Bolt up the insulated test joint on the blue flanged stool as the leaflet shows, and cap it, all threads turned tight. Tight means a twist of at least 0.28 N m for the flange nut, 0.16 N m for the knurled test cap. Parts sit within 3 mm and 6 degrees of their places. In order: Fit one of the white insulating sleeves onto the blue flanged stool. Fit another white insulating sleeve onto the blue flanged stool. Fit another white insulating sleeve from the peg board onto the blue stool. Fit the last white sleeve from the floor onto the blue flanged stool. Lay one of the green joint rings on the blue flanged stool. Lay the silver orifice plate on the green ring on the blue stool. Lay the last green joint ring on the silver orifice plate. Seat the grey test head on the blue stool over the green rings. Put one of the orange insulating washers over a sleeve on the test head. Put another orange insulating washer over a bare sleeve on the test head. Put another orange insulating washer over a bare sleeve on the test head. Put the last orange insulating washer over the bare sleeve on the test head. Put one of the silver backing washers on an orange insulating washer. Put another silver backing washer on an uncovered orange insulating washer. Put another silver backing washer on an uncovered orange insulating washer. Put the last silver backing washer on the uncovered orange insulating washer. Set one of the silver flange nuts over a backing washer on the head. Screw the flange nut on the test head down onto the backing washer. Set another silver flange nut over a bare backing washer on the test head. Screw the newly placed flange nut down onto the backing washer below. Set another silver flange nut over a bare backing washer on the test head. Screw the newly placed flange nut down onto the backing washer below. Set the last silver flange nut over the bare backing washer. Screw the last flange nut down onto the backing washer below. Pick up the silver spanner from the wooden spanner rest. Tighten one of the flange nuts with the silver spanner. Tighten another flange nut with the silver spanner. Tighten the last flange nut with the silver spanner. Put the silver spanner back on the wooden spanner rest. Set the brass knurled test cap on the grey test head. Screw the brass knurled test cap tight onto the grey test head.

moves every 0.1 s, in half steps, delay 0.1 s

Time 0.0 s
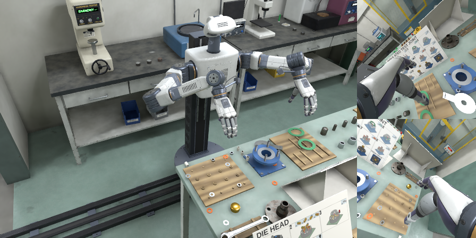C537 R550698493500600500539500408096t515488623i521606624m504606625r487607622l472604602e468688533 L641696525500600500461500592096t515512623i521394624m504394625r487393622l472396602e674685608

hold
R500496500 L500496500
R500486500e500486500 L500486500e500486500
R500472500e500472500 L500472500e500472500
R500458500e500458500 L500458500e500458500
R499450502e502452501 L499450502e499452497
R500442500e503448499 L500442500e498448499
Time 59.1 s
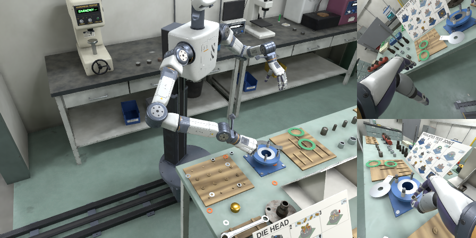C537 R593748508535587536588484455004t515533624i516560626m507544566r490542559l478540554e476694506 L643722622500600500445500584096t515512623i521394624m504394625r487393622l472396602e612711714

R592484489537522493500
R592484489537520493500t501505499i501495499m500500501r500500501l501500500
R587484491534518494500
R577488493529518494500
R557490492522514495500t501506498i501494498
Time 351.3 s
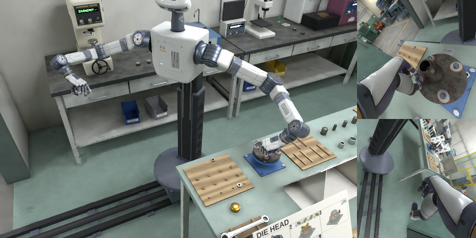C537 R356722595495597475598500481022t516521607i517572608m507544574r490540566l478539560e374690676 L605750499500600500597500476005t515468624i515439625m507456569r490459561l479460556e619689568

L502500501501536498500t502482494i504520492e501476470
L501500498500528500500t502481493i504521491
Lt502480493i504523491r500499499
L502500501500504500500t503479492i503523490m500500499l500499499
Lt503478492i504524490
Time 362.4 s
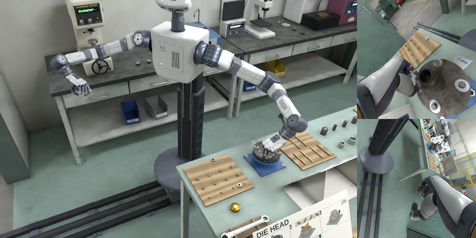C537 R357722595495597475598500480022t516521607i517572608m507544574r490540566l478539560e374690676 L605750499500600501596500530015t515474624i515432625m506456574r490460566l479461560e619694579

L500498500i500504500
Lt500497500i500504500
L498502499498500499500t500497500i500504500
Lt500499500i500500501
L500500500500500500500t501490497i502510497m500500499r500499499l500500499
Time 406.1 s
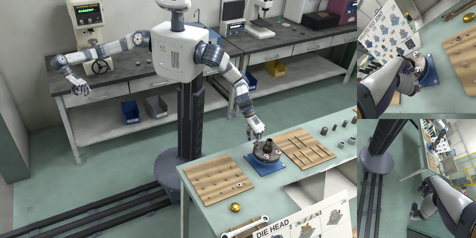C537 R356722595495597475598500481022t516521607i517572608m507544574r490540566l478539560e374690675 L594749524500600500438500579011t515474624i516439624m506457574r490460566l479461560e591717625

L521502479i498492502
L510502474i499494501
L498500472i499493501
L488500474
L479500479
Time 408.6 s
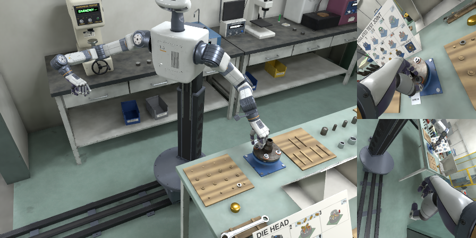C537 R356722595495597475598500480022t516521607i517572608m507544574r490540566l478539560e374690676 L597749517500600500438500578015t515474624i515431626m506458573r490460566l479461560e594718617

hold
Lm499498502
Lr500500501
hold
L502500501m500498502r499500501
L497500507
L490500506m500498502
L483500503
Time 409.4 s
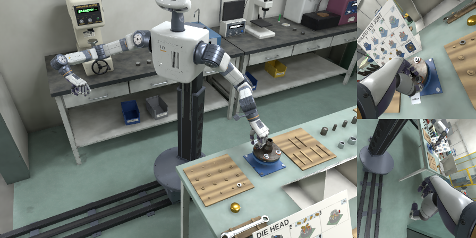C537 R357722595495597475598500481022t516521607i517572608m507544574r490540566l478539560e374690676 L596749518500600500438500578016t515474624i516432626m506455575r489460567l479461560e594718618

L476500499m500501500r501500500
L473500505m500501499
L478500514i500504499
L485500522i499503499
L496500527
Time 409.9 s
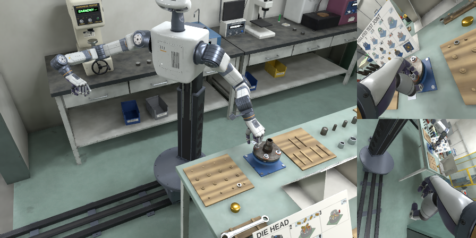C537 R356722595495597476598500480022t516521607i517572608m507544574r490540566l478539560e374690676 L591749519500600500438500579016t515474624i516430626m506456575r490460567l479461560e592719619

L506500529i499504499
L518500527i499503499
L530500521
L531500508i498497501e511484514
L531502495
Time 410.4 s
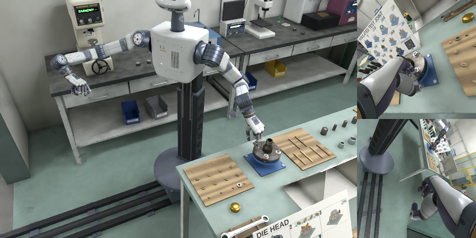C537 R356722595495597475598500481022t516521607i517572608m507544574r490540566l478539560e374690675 L595749524500600500438500578013t515474624i515436624m506456575r490460567l479461560e591716625

L523502484i499496501
L516500476i498494501
L504500473i498493501
L494500471i499493501
L491500473
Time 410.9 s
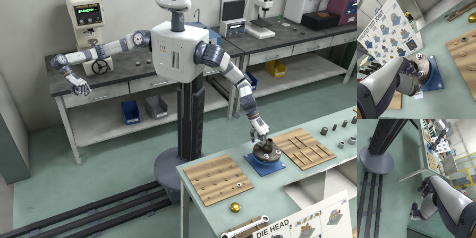C537 R357722595495597475598500481022t516521607i517572608m507544574r490540566l478539560e374690675 L598749520500600500438500578016t515474624i514430626m506456575r490460567l479461560e594717620

L498500477
L505500485i500501500
Li501502500
Li501503500
Lr499500500
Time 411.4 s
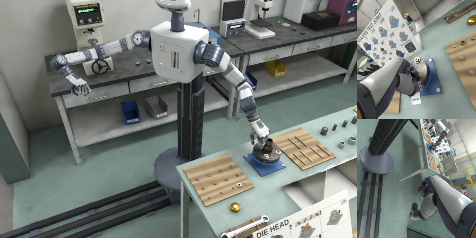C537 R356722595495597475598500480022t516521607i517572608m507544574r490540566l478539560e374690676 L597749517500600500438500578015t515474624i515431626m506457574r490460566l479461560e595718617

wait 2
L504488497502502496500m501499501
L504478497507506490500
L502478496512510484500m500498502r500499500
L500488496516514476500
L498496495517516473500r500499500
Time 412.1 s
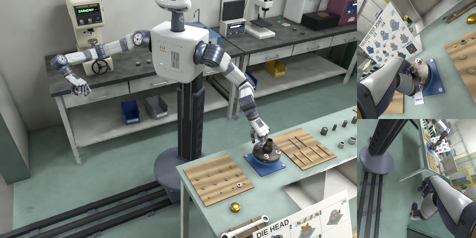C537 R356722595495597475598500481022t516521607i517572608m507544574r490540566l478539560e374690675 L597746517508600504441501581015t515474624i516432626m506456574r490460566l479461560e599716613

L495498496518516471500m500501500e538478463
L495498496518516471500m500501499
L495498497517516473500
L495498497516514476500
L496500500514512480500
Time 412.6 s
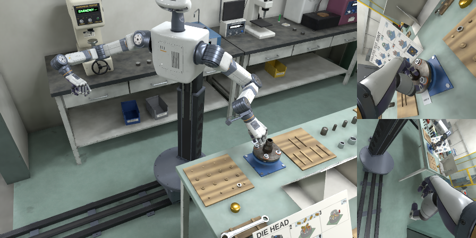C537 R357722595495597475598500481022t516521607i517572608m507544574r490540566l478539560e374690675 L597745516533593515453502588015t515474624i516432626m506456575r490459566l479461560e606711605

L496500500511508486500
L498502499507506490500
L498508499
L500518500
L499524502
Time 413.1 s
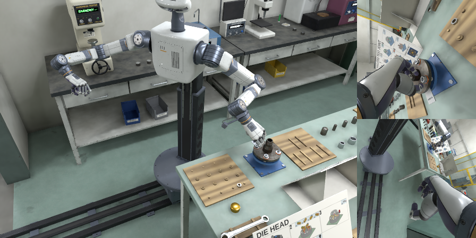C537 R357722595495597475598500481022t516521607i517572608m507544574r490540566l478539560e374690675 L597746516543588519458500591015t515474624i516433626m506456575r490459566l479461560e608710602

L500524500
L500516500
hold
hold
hold
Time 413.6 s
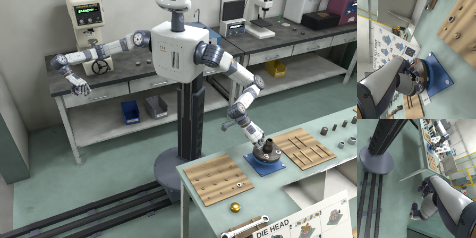C537 R356722595495597475598500481022t516521607i517572608m507544574r490540566l478539560e374690676 L597750516542588519458500591015t515474624i516433626m506456575r490459566l479461560e607711602

Lt500495500i500506500
hold
Lt500495500i500507500
Lt500495500i500503500
Lt500493498i501509497
Lt502479492i504523490m500500497r500500498l500500498
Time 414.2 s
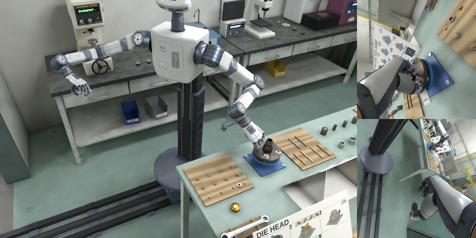C537 R356722595495597475598500480022t516521607i517572608m507544574r490540566l478539560e374690676 L597750516542588519458500591007t515469625i515438626m506456574r490459566l479461560e607711602

Lt504466484i507535481r500500497
Lt504466483i507535481m500500497r500500497l501500497
L499498502501508498500t503473489i505527488m500500497r500500497
L499498502501520498500t501482493i503520492m500500497r500500497l501499498e516474517
L498498504500530500500m500500497r500500497l501500498
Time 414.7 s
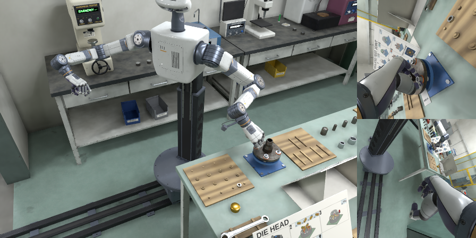C537 R357722595495597475598500481022t516521607i517572608m507544574r490540566l478539560e374690676 L597750517544588518461500592004t516467624i516440625m506456570r490460562l479460556e607711603

L498500504500534500500m500500497r500500497l500500498
L498500504499536502500m500500497l500500498e501478545
L498498504500536500500t502477491i505525489m500500497r500499497l500500498e489490550
L498498504500536500500t502481494i504520492m500500497l500499498e484494552
L498500504500536500500t502477491i505525489m500500497r500499498l500499498e486490547
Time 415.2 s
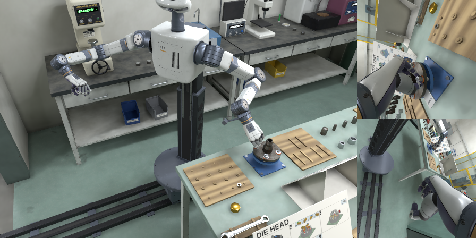C537 R357722595495597475598500480022t516521607i517572608m507544574r490540566l478539560e374690676 L597750517547588504492500600005t516468624i516440625m507456565r490459558l479460553e609704614

L498498504499536502500t502473489i505529487m500499498r500499499e487488545
L500498504499536502500t501479492i504522491m500499498r500499499l500499499e489486541
L500500504500536500500l500499499e493482537
L499500506500536500500t502474490i503526488r499499499e499476530
L497502505500534500500t503470487i501530485e503474526
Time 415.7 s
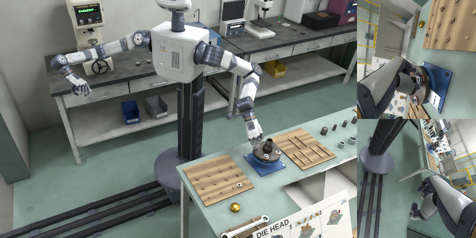C537 R357722595495597475598500480022t516521607i517572608m507544574r490540566l478539560e374690676 L597750517546588489522500598005t515468624i519440625m507455562r490458556l478458551e607700623

L499500506500534500500t504466484i503533482e506470520
L500498504500528500500t506462481i507536479e509472513
L501498503t505466484i506533482r500499500
Lt505463481i507537479
Lt506460478i509540475
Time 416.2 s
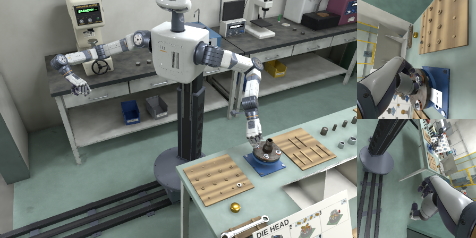C537 R357722595495597475598500481022t516521607i517572608m507544574r490540566l478539560e374690676 L597750517543588481539501592005t516468624i516440625m507455562r490457556l478458551e608695626

Lt503478492i504522491
Lt500501500i500501500r500501500
Lt500502500i497498500
Lt500503500i492495500
Lt501505500i497494500m500501503r500501502l500501501
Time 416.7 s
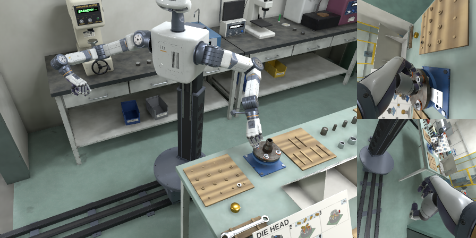C537 R356722595495597475598500480022t516521607i517572608m507544574r490540566l478539560e374690676 L597750517543588481539501592009t515471624i518437626m507455562r490458556l478458551e608695626

Li498494499m500501506r500503503l501503503
Li497496499r500501506l500501504
Lt500501500m500500506r500501504l501501503
Li499500500m500500503r500500503l500499504
Lr500500502l501501504
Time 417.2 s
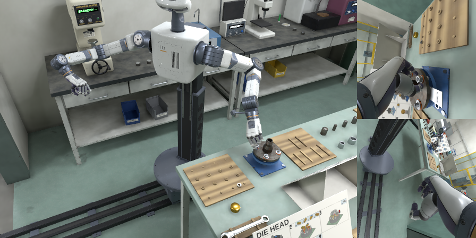C537 R357722595495597475598500481022t516521607i517572608m507544574r490540566l478539560e374690676 L597750517543588481539500592016t515475624i515432625m507456570r490460562l478460556e608695626

Lm500500502r500500502l501501504
Lr500500502
Lm500500502r500500502
Lm499500502r500500502
hold
L500496500m500500502
L497474496502500501500e494510499
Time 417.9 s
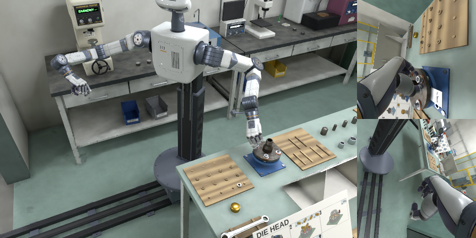C537 R356722595495597475598500481022t516521607i517572608m507544574r490540566l478539560e374690676 L597750517543588481539500592015t515475624i515432625m506457573r490460566l479461560e608695626

L493450488503498504500t500499500e488528492
L478442458504494511500t500493499i501507499m500500499r500500499l500500499e483566452
L461452428507490519500t500498500i501502500m499500500r500499500l500499500e482594403
L447472402508486526500t500502501i500498501m500500501r500500501l500500501e492590365
L443490393509484527500r500500501l500500501e499562353
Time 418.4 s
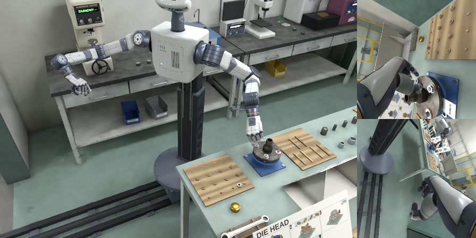C537 R356722595495597475598500480022t516521607i517572608m507544574r490540566l478539560e374690675 L591739508536592486535501594010t515471624i516435625m506457574r490460565l479461559e605706618

L443502393509484527500
L443508397508486526500t500501500
L446528405505486527500
L449546411505486527500
L458564422506486525500
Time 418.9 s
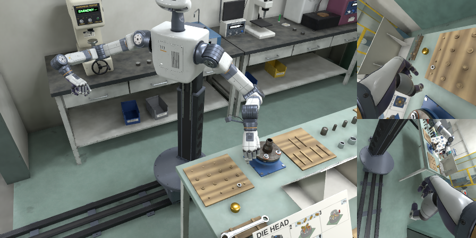C537 R356722595495597476598500481022t516521607i517572608m507544574r490540566l478539560e374690675 L577743483515599496522500598015t515475625i515432626m507457575r490460566l479461560e603717585

L464568432505488522500
L474556452501490516500
L483538470499494511500
L493518488499496506500
L497508496
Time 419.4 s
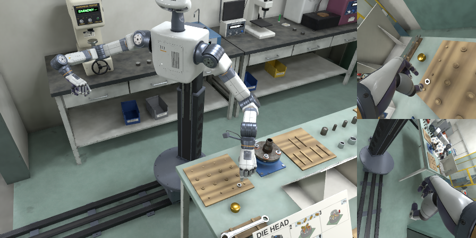C537 R356722595495597475598500481022t516521607i517572608m507544574r490540566l478539560e374690675 L569755470501600500514500599015t515475625i515431626m507457575r490460566l479461560e595723572

hold
hold
hold
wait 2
L500510500
L500522500
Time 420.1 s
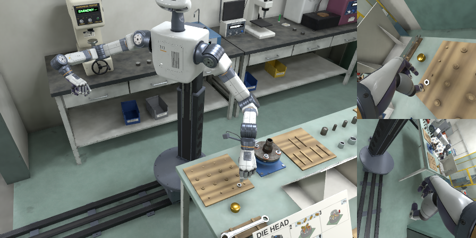C537 R356722595495597475598500480022t516521607i517572608m507544574r490540566l478539560e374690676 L569756470500600500513500599015t515475625i515431626m507457575r490460566l479461560e595723572

L499538502
L500548500
L500552500
L500546500498500499500
L500536500
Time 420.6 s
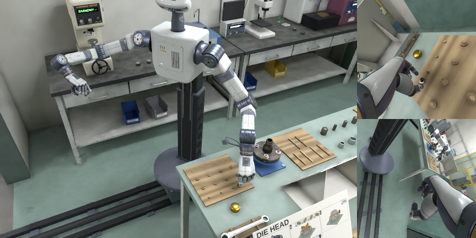C537 R357722595495597475598500481022t516521607i517572608m507544574r490540566l478539560e374690676 L569767470500600500513500599015t515475625i515431626m507457575r490460566l479461560e592725574

L500528500
L500516500
hold
hold
Lt500494500i500506500
hold
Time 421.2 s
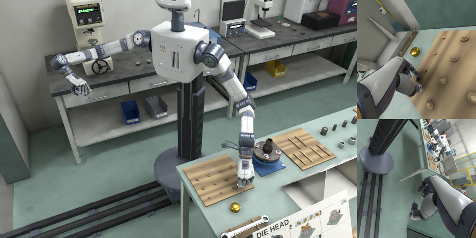C537 R356722595495597475598500481022t516521607i517572608m507544574r490540566l478539560e374690676 L569770470500600499513501599015t515475625i515432626m507457575r490460566l479461560e591726575

Lt500494500i501507500
Lt500495500i501508500
Lt500495500i501508500
Lt500497499i501506498l500500499
Lt501491497i502512496m500500498r500500498l500500498
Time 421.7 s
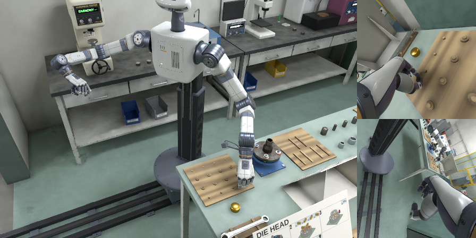C537 R356722595495597475598500480022t516521607i517572608m507544574r490540566l478539560e374690676 L569770470500600499513501599006t515468625i515438627m507457575r490460566l479461560e591726575

Lt502484494i503517493m500500497r500500497l501500497
Lt502482493i503518493m500500497r500500497
Lt502481494i503519493m500500497r500500497l501499497
Lm500500497r500500497
Lt501483494m500500497r500500497l500500498
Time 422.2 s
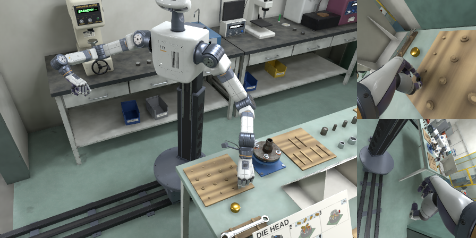C537 R357722595495597475598500481022t516521607i517572608m507544574r490540566l478539560e374690676 L569770470500600499513501599004t515468624i516439626m507456571r490460563l479461557e591726575

Lm500500497r500500497l500500498
L499500502
L499484502t503482494m500500497r500499497l500499498
L503462499
L520436494m500500497l500499498
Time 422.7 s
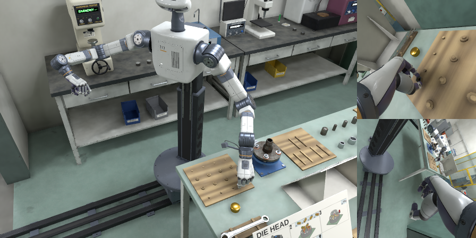C537 R356722595495597475598500480022t516521607i517572608m507544574r490540566l478539560e374690676 L569770471500600500513500599004t515467624i517439626m507456567r490460559l479460553e591726575

L541422493500502500500
L564416491m500499498r500499499l500499499
L578420491500504500500
L585424490
L587428495r499498499
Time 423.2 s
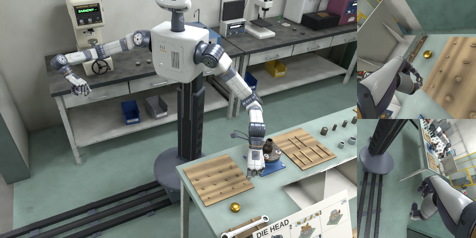C537 R357722595495597475598500480022t516521607i517572608m507544574r490540566l478539560e374690676 L582750469500600499515501599005t515467624i517439626m507455563r490458556l478458551e602717572

L588440507500502500500
L591456524500504500500
L594476541
L593488556500502500500
L586502570500502500500
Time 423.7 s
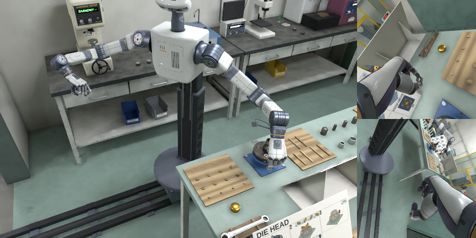C537 R356722595495597475598500480022t516521607i517572608m507544574r490540566l478539560e374690676 L604738473500600499517501599005t515467624i517439626m507455563r490457556l478458551e608711577

L576508581
L560514591501504498500
L546518598
L533520598t504482494
L526520590500502500500
